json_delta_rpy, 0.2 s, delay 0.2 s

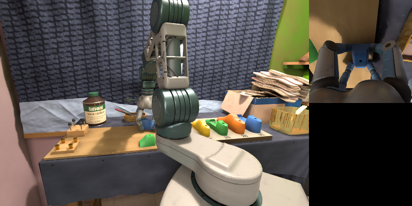R 443 -224 29, 0 0 -100, -8 -100 0, 66, tips 0 -43 157, 43 0 157, 0 41 157, -41 0 157. Base. Camera 55 339 324, 51 -82 -25, -85 -53 1

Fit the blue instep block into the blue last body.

{"arm": {"position": {"x": -23.3, "y": -15.9, "z": 31.7}, "rotation": {"roll": -0.1, "pitch": -0.1, "yaw": 4.9}, "grip": 0.32}}
